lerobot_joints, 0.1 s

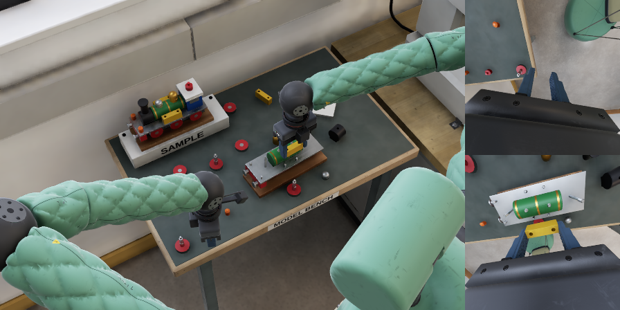R joints 94 67 -110 124 -99 75 67, 613 -343 149, 0 0 -100, -17 -99 0, 58. L joints 115 22 -130 126 92 -53 151, 555 11 173, 1 0 -100, -82 58 -1, 31. Torso joints 802. Base. Camera -73 438 1552, 45 -37 -81, -67 -74 -4
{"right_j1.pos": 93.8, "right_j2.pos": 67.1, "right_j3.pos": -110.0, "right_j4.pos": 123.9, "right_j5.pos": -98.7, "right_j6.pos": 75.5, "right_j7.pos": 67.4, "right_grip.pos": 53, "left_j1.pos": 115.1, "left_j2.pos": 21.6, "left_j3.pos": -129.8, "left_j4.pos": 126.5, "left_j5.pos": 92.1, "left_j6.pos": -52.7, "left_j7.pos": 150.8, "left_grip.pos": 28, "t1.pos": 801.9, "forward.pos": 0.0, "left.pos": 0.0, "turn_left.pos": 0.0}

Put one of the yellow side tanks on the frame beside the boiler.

{"right_j1.pos": 92.9, "right_j2.pos": 66.3, "right_j3.pos": -112.2, "right_j4.pos": 123.4, "right_j5.pos": -100.4, "right_j6.pos": 72.9, "right_j7.pos": 68.5, "right_grip.pos": 44, "left_j1.pos": 115.1, "left_j2.pos": 21.6, "left_j3.pos": -129.8, "left_j4.pos": 126.5, "left_j5.pos": 92.1, "left_j6.pos": -52.7, "left_j7.pos": 150.8, "left_grip.pos": 28, "t1.pos": 802.0, "forward.pos": 0.0, "left.pos": 0.0, "turn_left.pos": 0.0}
